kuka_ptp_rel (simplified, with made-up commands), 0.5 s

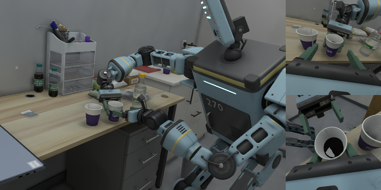R joints 115 86 -104 99 -35 64 -98, 426 -375 49, 5 80 -59, 100 -6 0, 61. L joints 68 -10 -64 87 -134 31 -17, 415 -312 82, 16 -97 -18, -99 -16 0, 95. Torso joints 316. Camera 1060 691 547, -57 -77 -30, -82 55 14

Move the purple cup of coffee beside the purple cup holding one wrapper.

R: PTP_REL {A1 -0.84, A2 -0.47, A3 -0.32, A4 -0.26, A5 0.29, A6 -0.83, A7 -0.91}
R: GRIP(59.5)
L: PTP_REL {A1 0.04, A2 -0.01, A3 -0.01, A4 -0.07, A5 0.06, A6 -0.03, A7 -0.02}
